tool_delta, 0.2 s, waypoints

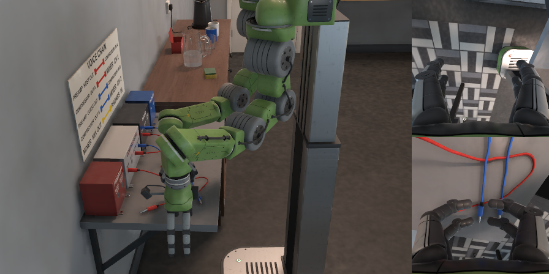R -118 906 1297, 7 100 2, 96 -7 27, 24, tips 19 -20 131, 18 20 131, -18 20 130, -18 -20 131. L -84 752 866, 0 100 0, 1 0 100, 126, tips 18 74 147, 18 -74 147, -18 -74 147, -18 74 147. Base. Camera 962, -1 48 88, 100 3 0

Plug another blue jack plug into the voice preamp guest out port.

R492506516500500497500t500499499i500500500m500500500r500500500 L500500500
